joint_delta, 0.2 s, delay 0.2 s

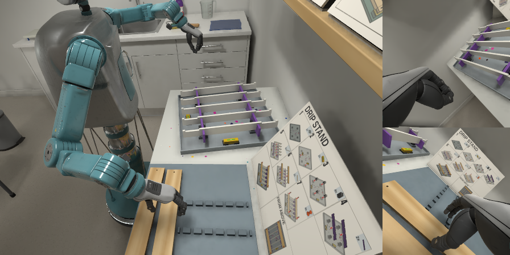R joints -26 31 65 106 61 -78 -26, 228 -618 66, 0 0 -100, 97 -24 0, 64, tips 15 7 125, 21 86 126, 4 86 126. L joints 82 50 -72 120 58 -77 51, 483 159 212, 0 0 -100, -95 32 0, 0, tips 14 -42 123, 21 -50 125, 4 -49 124. Torso joints 355. Base. Camera 282 -989 675, 9 76 -65, 98 -19 -8

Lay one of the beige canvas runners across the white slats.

R513475465468476546476500t500500500i500501500m500500500 Lt502489496i499508497m500503499
